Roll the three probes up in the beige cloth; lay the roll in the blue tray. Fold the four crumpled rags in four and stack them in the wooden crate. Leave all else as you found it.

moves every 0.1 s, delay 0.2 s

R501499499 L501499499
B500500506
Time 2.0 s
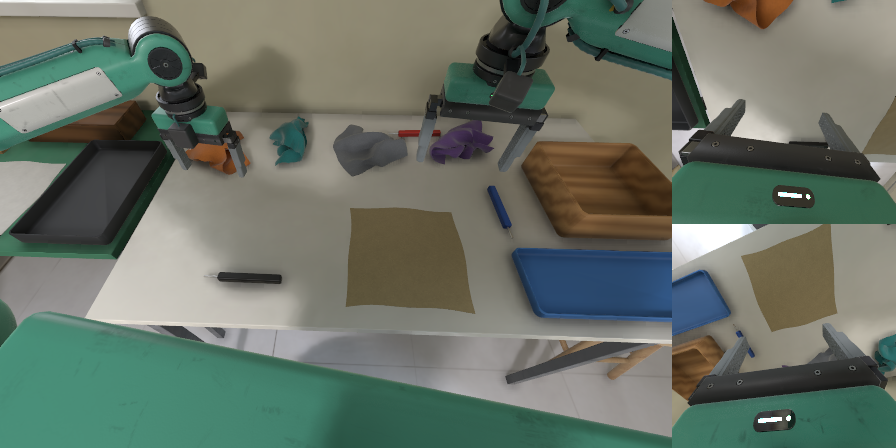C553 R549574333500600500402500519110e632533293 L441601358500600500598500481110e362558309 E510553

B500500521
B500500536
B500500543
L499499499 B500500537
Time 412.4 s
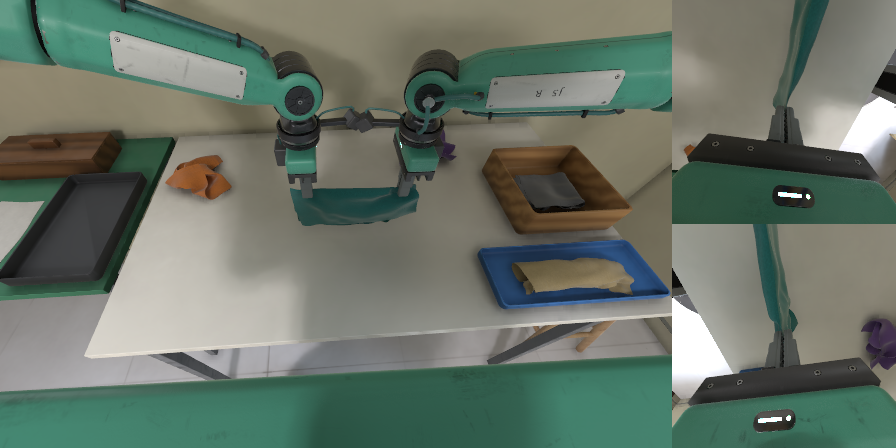C553 R536607350500600500495500600002e621534316 L488608347500600500504500400002e406517318 E497553

hold
R500499499 L499500499
L499500499
hold
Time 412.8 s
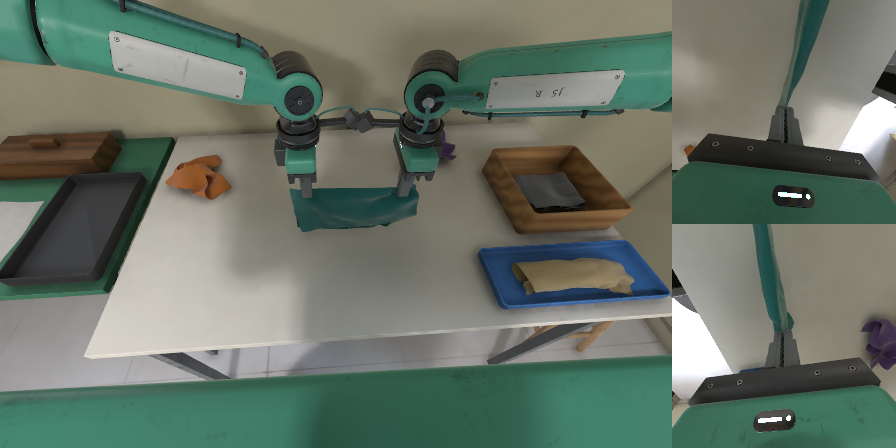C553 R536607350500600500495500600002e621534316 L488608347500600500504500400002e406517318 E497553

hold
hold
hold
hold
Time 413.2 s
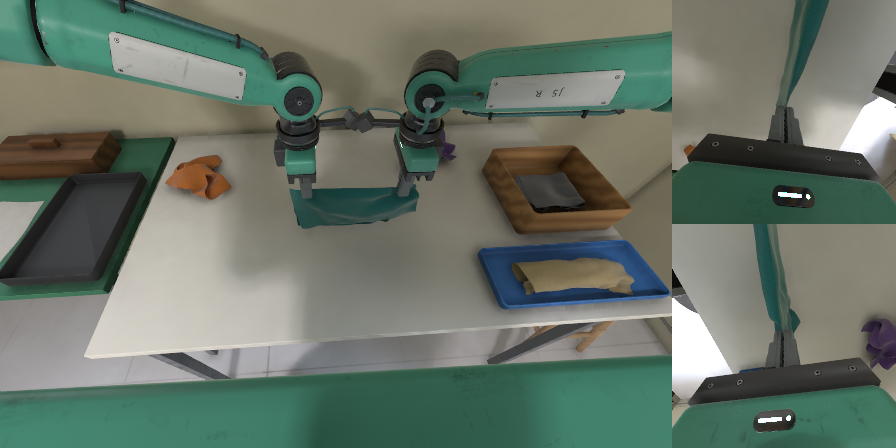C553 R536607350500600500495500600002e621534316 L488608347500600500504500400002e406517318 E497553

hold
hold
hold
hold
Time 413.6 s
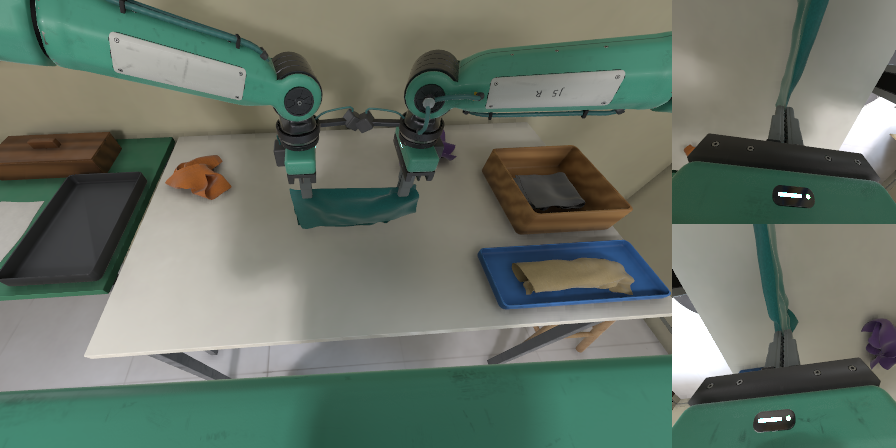C553 R536607350500600500495500600002e621534316 L488608347500600500504500400002e406517318 E497553

hold
hold
hold
R499508504 L499508504
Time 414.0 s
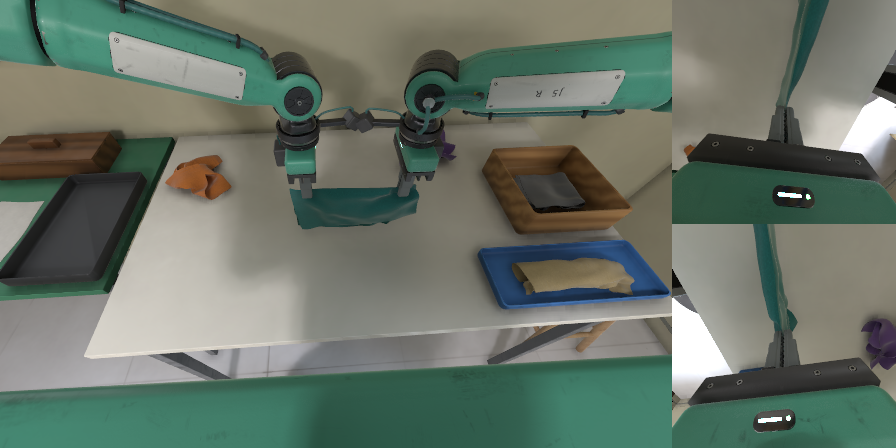C553 R536607350500600500495500600002e621534316 L488608347500600500504500400002e406517318 E497553

R499517509 L499517509
R499522513 L498522513e507514509
R499521514 L498521514
R498519516 L499519517
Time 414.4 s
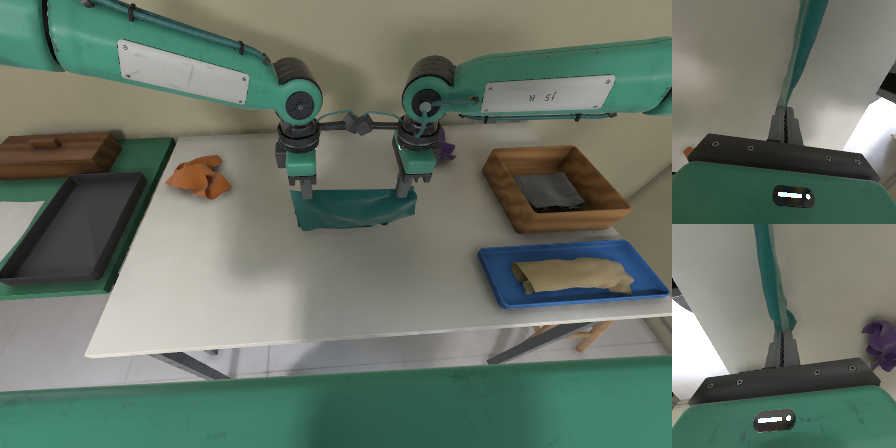C553 R536612352500600500495500600002e619537318 L487613350500600500504500400002e407521320 E497553

R498518519 L498519519
R498518522 L498518522
R498518524 L498518524e511517509
R498518524 L498518524
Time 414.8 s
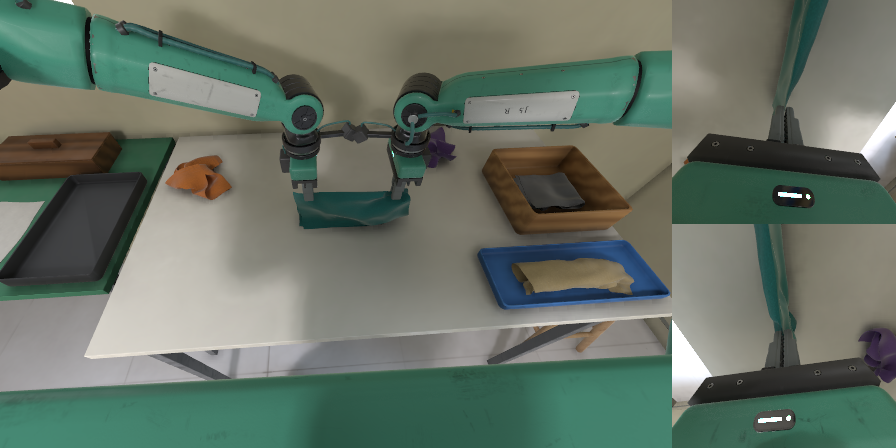C553 R535621360500600500495500600002e616542322 L487622358500600499504499400002e409528323 E497553

R498517524 L498517523
R498516522 L498516522
R498515522 L498515522
R499515521 L498515521
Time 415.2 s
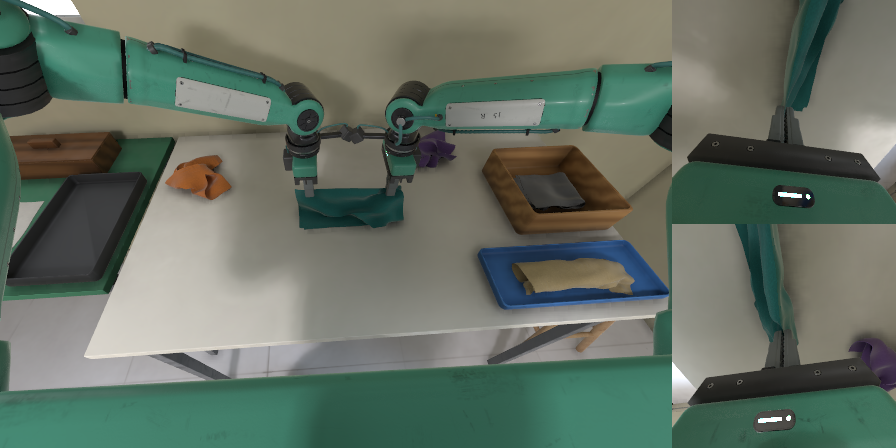C553 R535629371500600500495500600002e611547325 L486630368500600499504499400002e413535326 E497553

R499515521e485509508 L498515521e512515506
R498515521 L498515522e514515506
R498514522 L498514522e514520507
R498516523 L498516524
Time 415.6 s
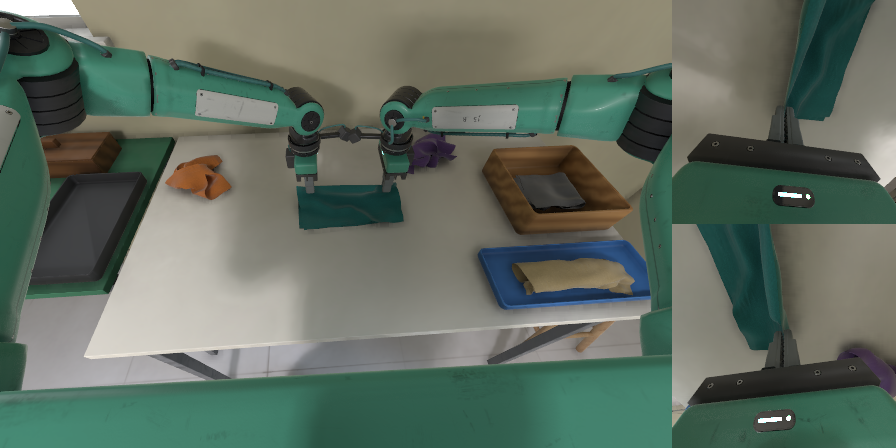C553 R534636380500600500495500600002e605551329 L486637378501600499504499400002e417541329 E497553

R498515524 L498516524
R499509515 L499510515
hold
hold
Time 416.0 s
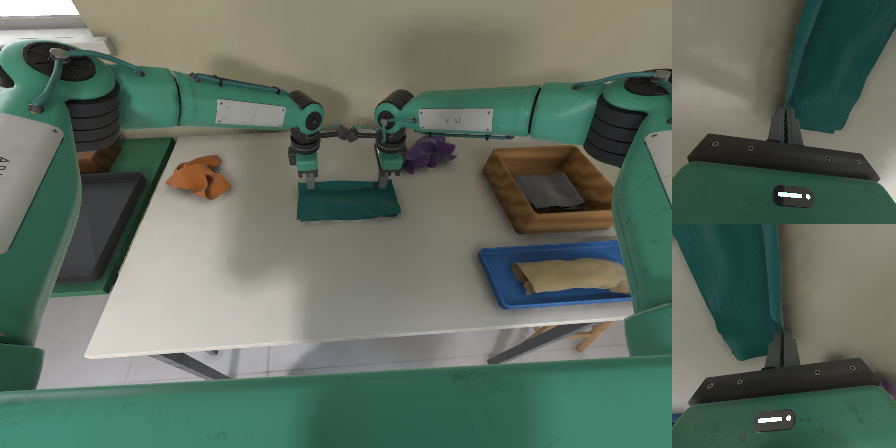C553 R534643390500600500495500600002e599556331 L486644388501600499504499400002e422549330 E497553

R500498498
hold
hold
R499500500
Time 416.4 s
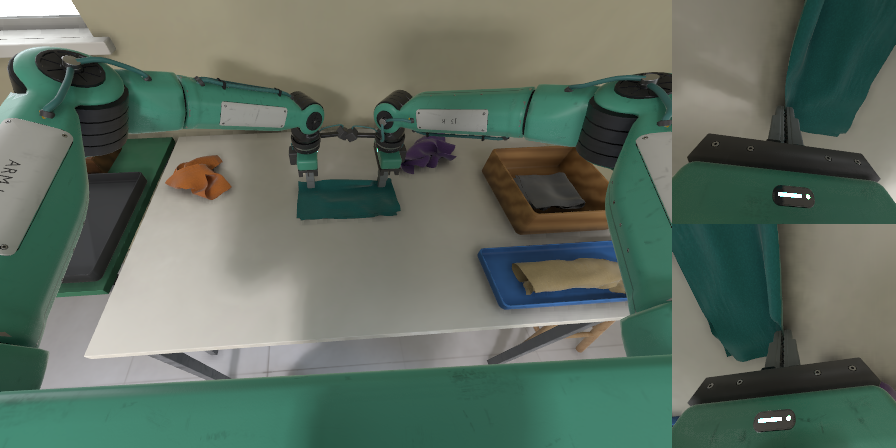C553 R534642391500600500495500600002e599556331 L486644388501600500504500400002e422549331 E497553

L500499499
hold
L500499500
hold
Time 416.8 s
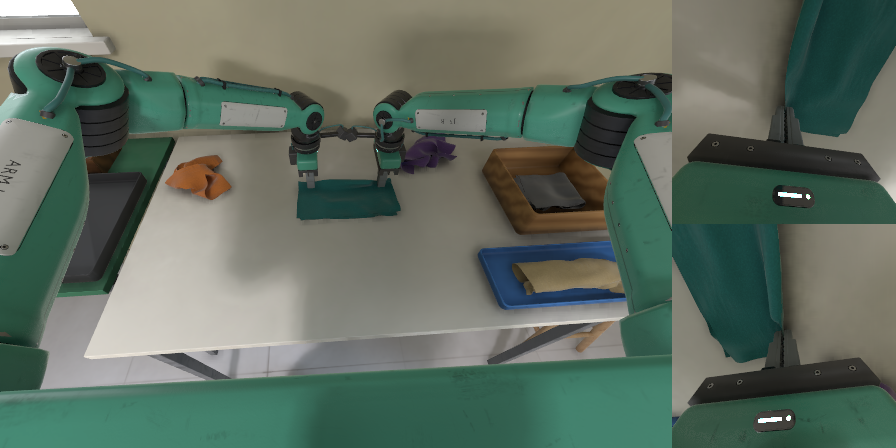C553 R534643391500600500495500600002e599556331 L486644388501600500504500400002e422549331 E497553

hold
hold
R500500502500500500512 L499500502501500500513
R499501506500500500524 L499500505500500500524
R499501507 L499500506
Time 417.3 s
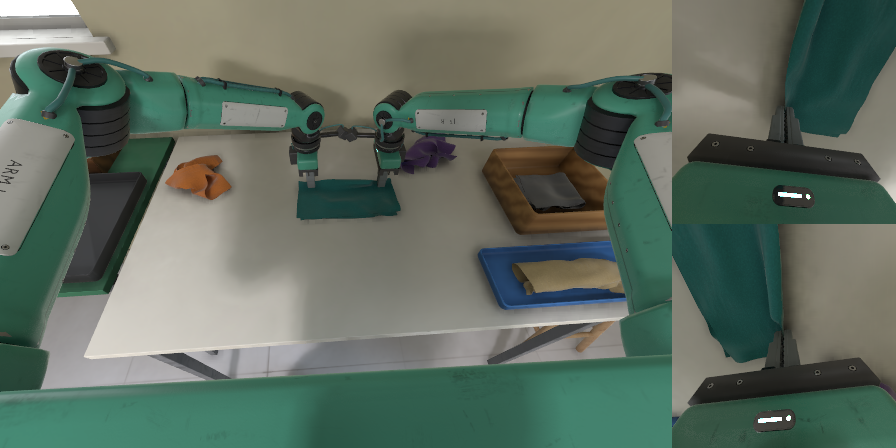C553 R534643391500600500495500600004e599557332 L486644389501600500504500400010e422550331 E497553

R499500506500500500512 L500500506500500500512
R499499505 L499500506
R499496505500500500503 L499496505
R499483505 L499483504e504494500
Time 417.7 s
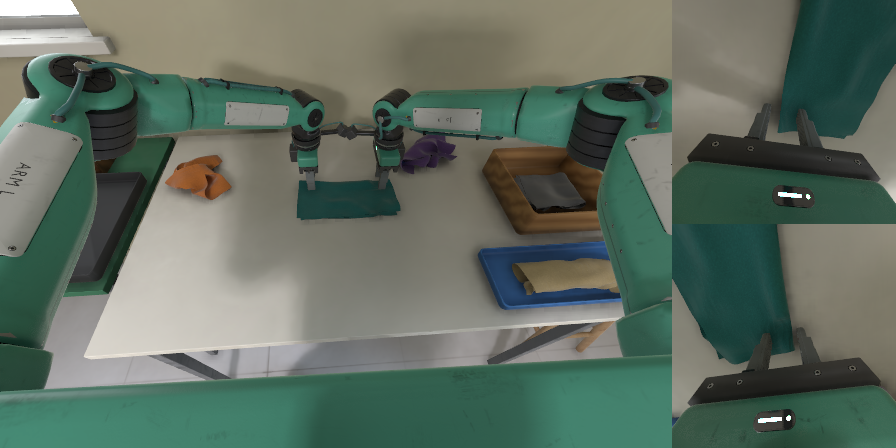C553 R534643394500600500495500600040e597558332 L486644392500600500504500400038e424552331 E497553

R499471504 L499471503e502486499
R500476501 L500477501
L499490500500500500503
hold
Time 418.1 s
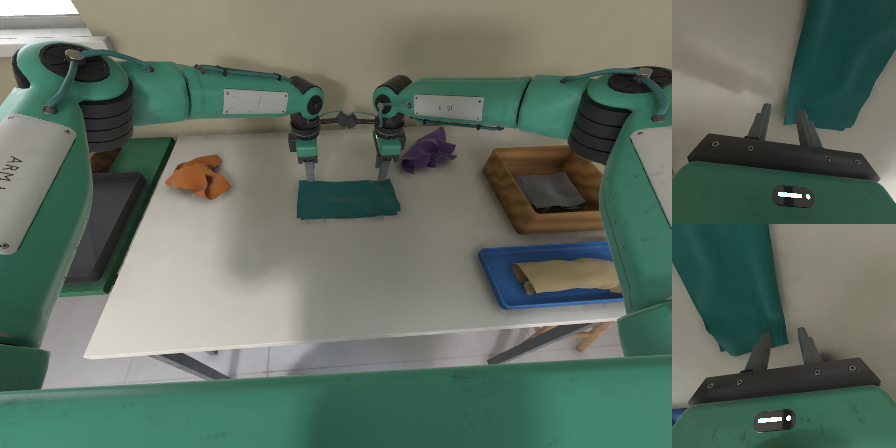C553 R534635396500600500495500600040e597554332 L486636394500600500504500400038e424547331 E497553

hold
hold
L500499498
hold
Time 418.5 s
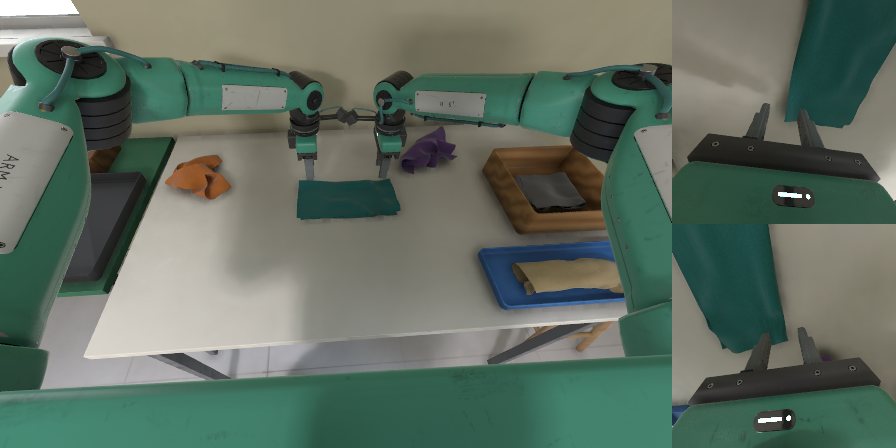C553 R534635396500600500495500600040e597554332 L485636394500600500504500400041e424547331 E497553

hold
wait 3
R500498498 L500498498
hold
hold
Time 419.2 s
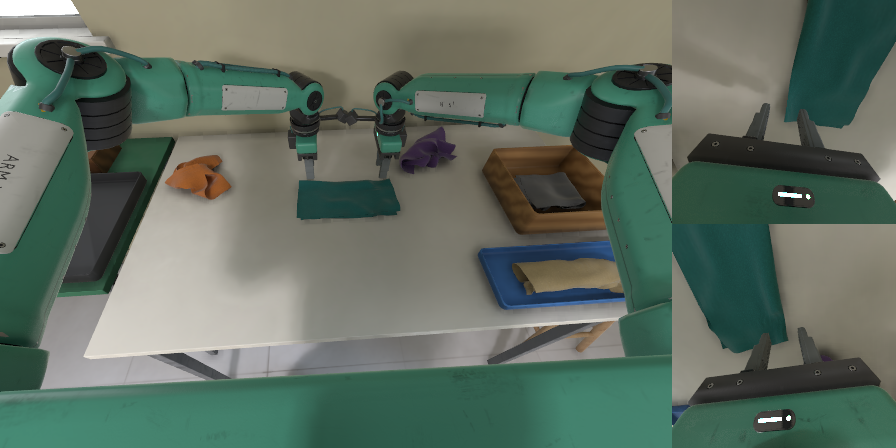C553 R534635396500600500495500600040e597554332 L486636394500600500504500400041e424547331 E497553

L499499499
hold
R497498498500504500503 L491496499
R493497494500511500500 L477490499
R490495491500516499503 L465485500
R489495491500518499500 L461484500e475490493
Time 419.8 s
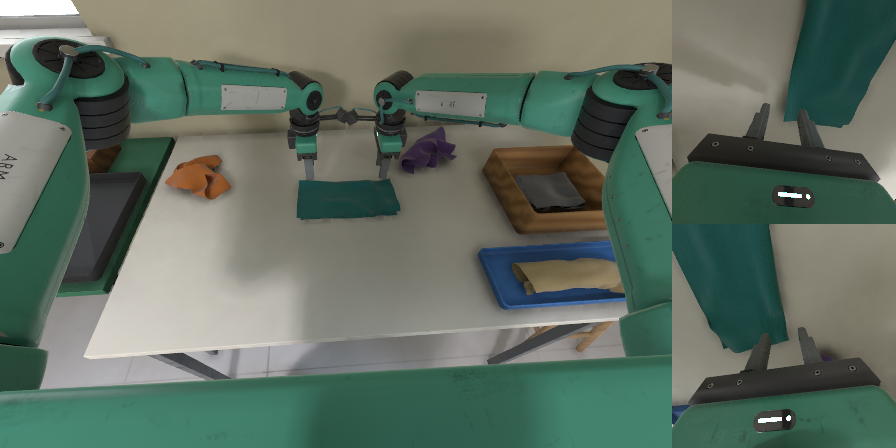C553 R533635396499600500499500600043e596553332 L483635394500600500504500400041e420546330 E497553

R490495491500518500504 L462485500
R491496492500518500500 L463485500
R491496492500517500503 L463485499
R490495491500517500500 L462485499e478494491
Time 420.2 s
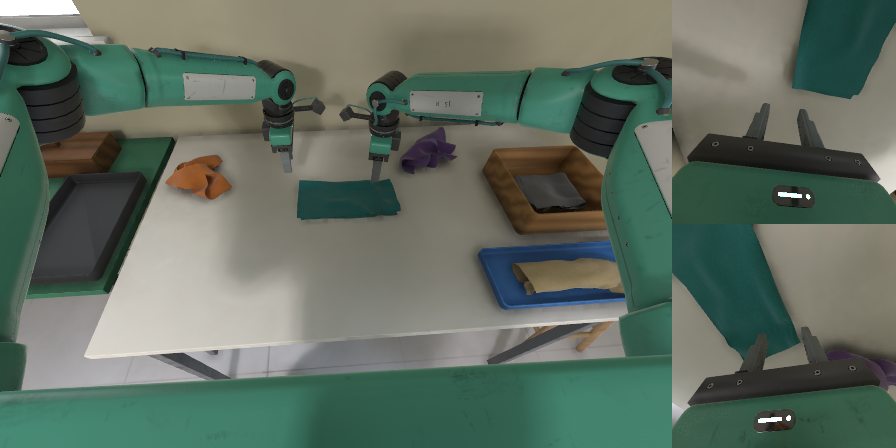C553 R529633392500600500525500597050e595552332 L467629394500600500504500400041e408541326 E497553

R490495491500517500503 L463485500e480494491
R490496491500517500500 L465487500e481497491
R490496491500518500503 L467492501499501500500e485501493
R490497491500518500500 L468496502497504501500
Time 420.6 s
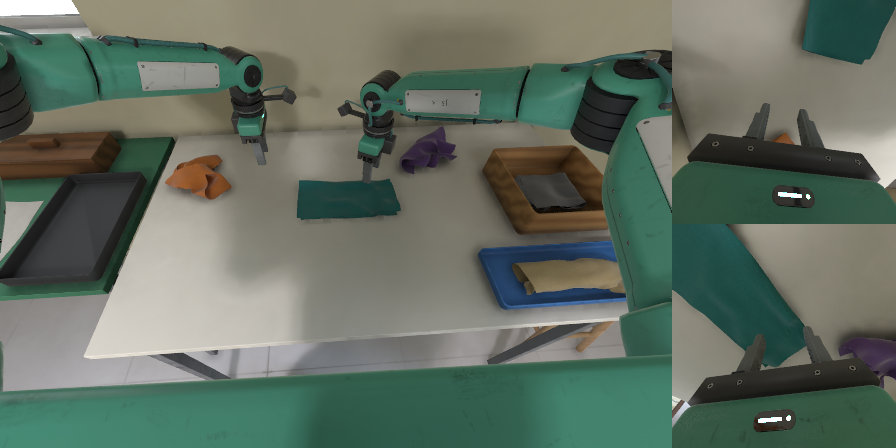C553 R524632389500600500551500586056e594550333 L450623395501600500504500400041e398538322 E497553

R490498492500517500500 L471499502495506501500
R491500492500517500500 L473502502494506501500
R491501492500518500500e492497502 L474504503494506501500
R491503492500518500500 L474504503495507501500
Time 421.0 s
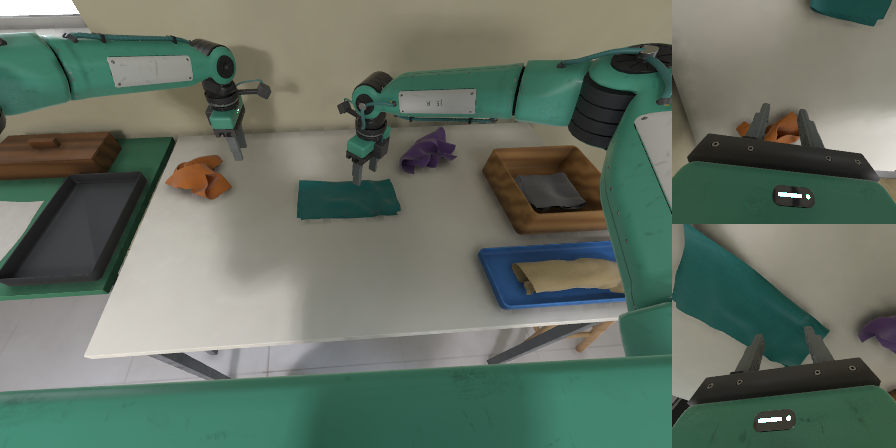C553 R521631386500600500570500572059e592549333 L439622396500600495498495400041e394540320 E497553

R491503492500517500500 L474503503495507501500
R490504492500517500500 L473503502494506501500e509511507
R490503492500517500500 L474504503494506501500
R491504492500517500500 L474503503495507501500
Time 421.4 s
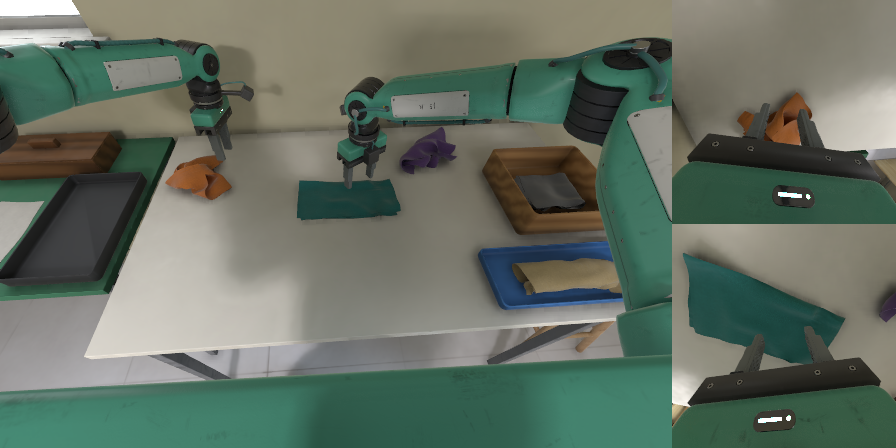C553 R517633383500600500586500551059e590548334 L427624398498599486489486402041e395545321 E497553

R491503492500518500500 L474503502495507501500
R491503492500518500500 L474503503495506501500
R491503492500517500500 L474504504495506501500
R491504492500517500500 L474504503494507502500
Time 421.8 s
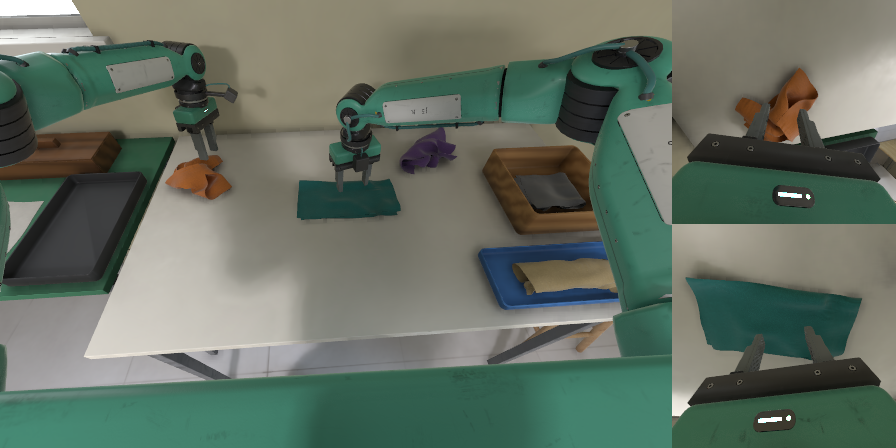C553 R512635380500600500596500527059e587548335 L416626400495597478479478405041e398549323 E497553

R493503493500514500500 L480502501496505501500
L490500499498502501500
hold
R500498499
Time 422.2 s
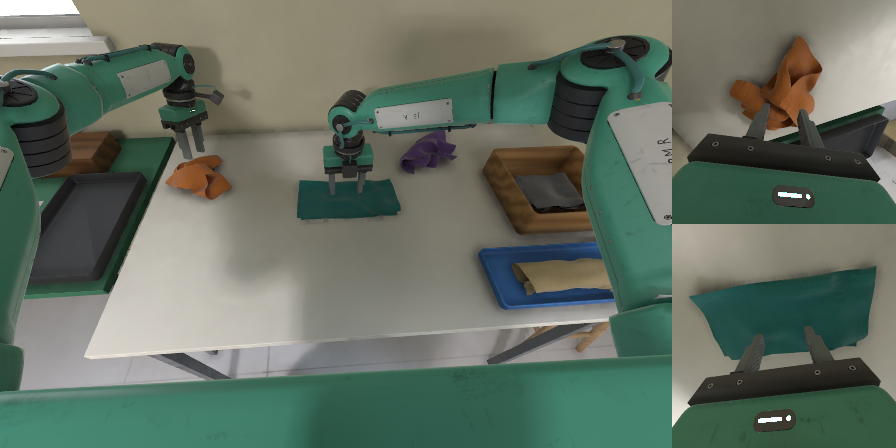C553 R509636377500600500600500505059e585548335 L406628401492596471473470409041e402554325 E497553

hold
L501499499
hold
R502500500
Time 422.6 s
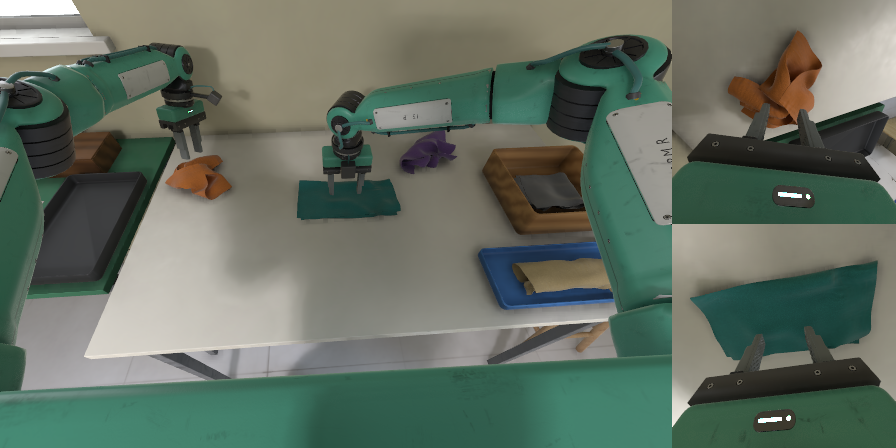C553 R509636377500600500600500506059e585548335 L406628402491595471473470409041e402555325 E497553

hold
R501499499
hold
hold
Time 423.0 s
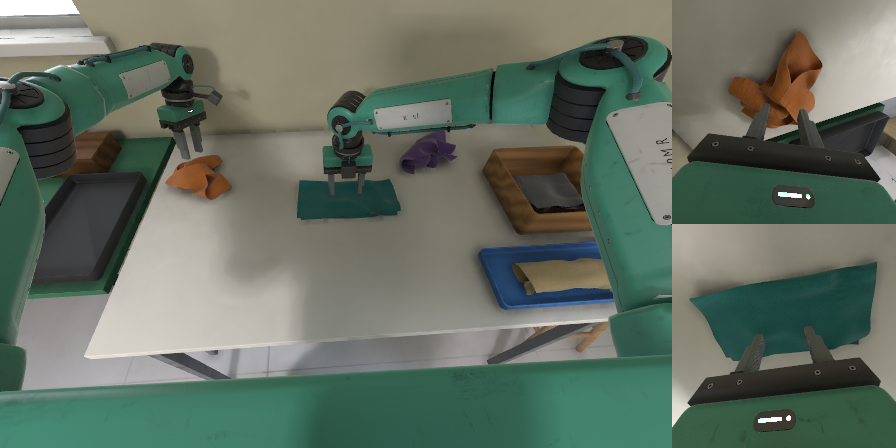C553 R509636378500600500600500506059e585548335 L406628402491595471473470409041e402555325 E497553

R502506499500500500497
R503513499500500500495
R503517498
R503516499
R502515499
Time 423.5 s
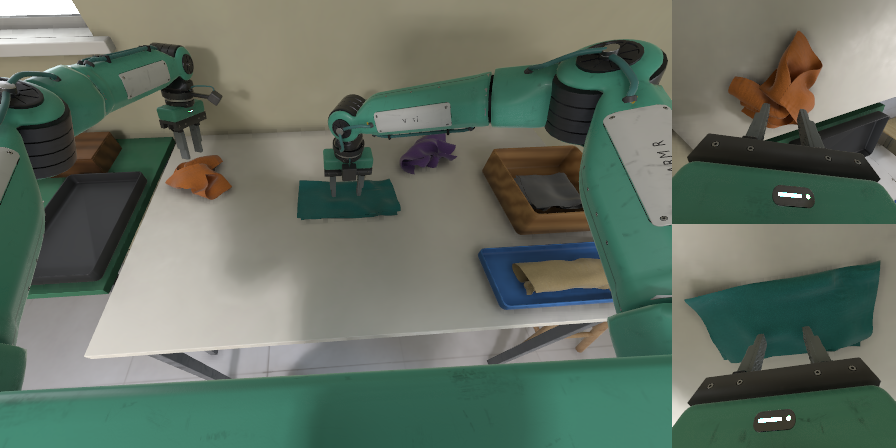C553 R510640378500600500600500506054e585550335 L406628402491595471473470409041e402555325 E497553

R501512498
R500506499
R501504499500500500493
hold
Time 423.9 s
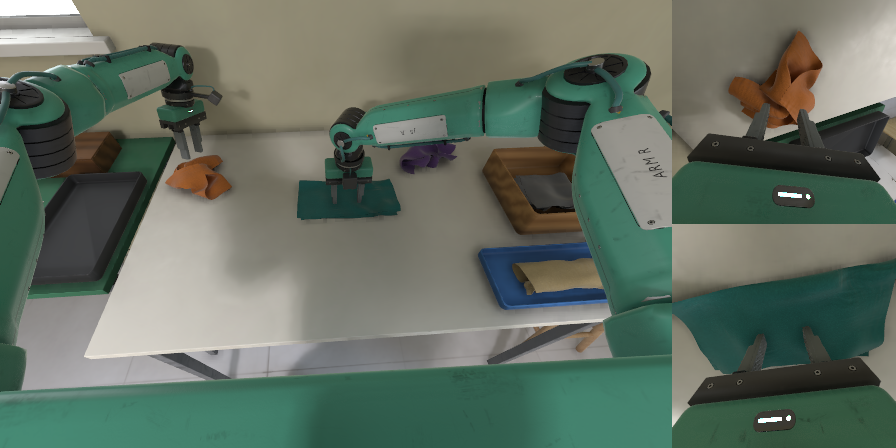C553 R510645378500600500600500506054e584553336 L406628402491595472473470408041e402555326 E497553

hold
hold
R501504499500500500494
hold
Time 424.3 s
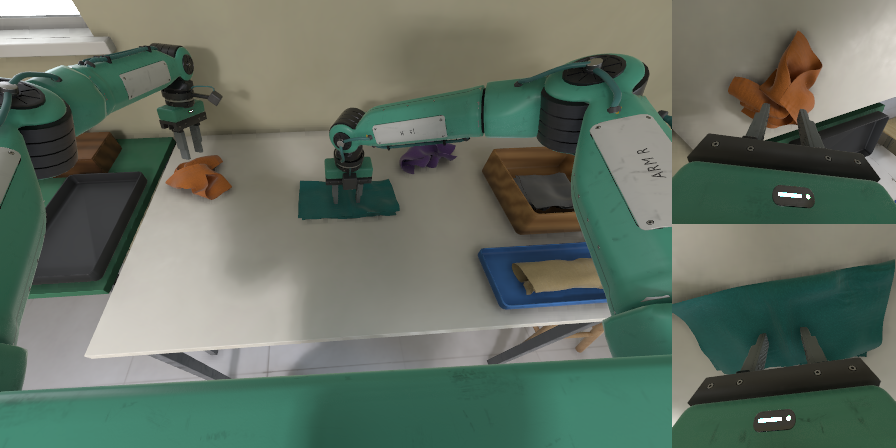C553 R510645378500600500600500506048e584553336 L406628402491595472473470409041e403555326 E497553

R501504498500500500494
hold
R501504499500500500494
hold
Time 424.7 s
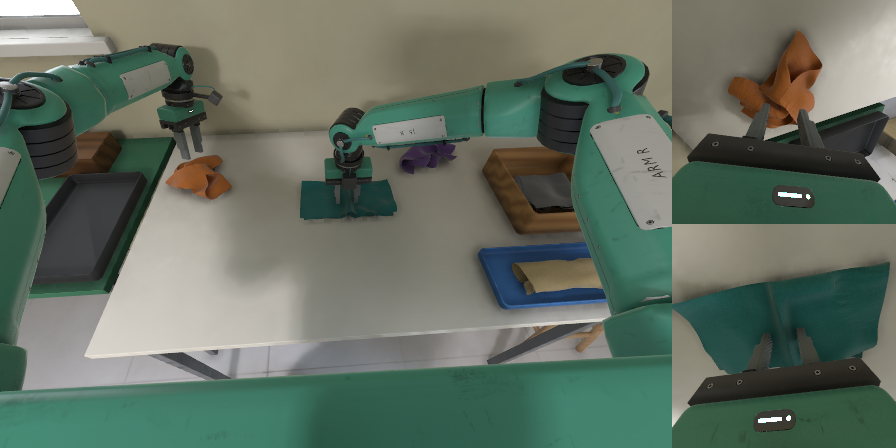C553 R510645378500600501600500506037e584553336 L406628402491595471473470409041e403555326 E497553

R502504499499500500494
Re496502501
R502504498500500500494
hold
